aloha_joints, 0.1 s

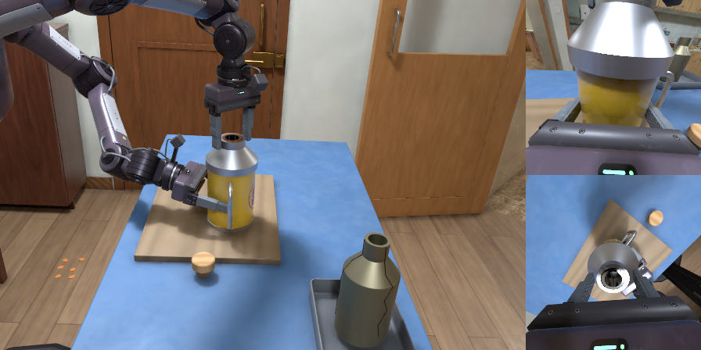R joints 112 -1 -120 63 -73 33 31, 574 -7 221, 0 0 -100, -85 -52 0, 70. L joints 42 29 -97 92 47 -32 -132, 575 -7 84, 92 -33 -21, -34 -94 0, 102. Torso joints 780. Base. Camera 450 -925 613, 18 87 -46, 98 -18 5
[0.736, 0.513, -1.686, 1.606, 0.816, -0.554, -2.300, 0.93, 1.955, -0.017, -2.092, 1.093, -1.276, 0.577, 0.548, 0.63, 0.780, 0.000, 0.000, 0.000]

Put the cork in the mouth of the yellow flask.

[0.737, 0.514, -1.686, 1.609, 0.811, -0.556, -2.297, 0.83, 1.960, -0.015, -2.087, 1.097, -1.283, 0.578, 0.552, 0.63, 0.780, 0.000, 0.000, 0.000]
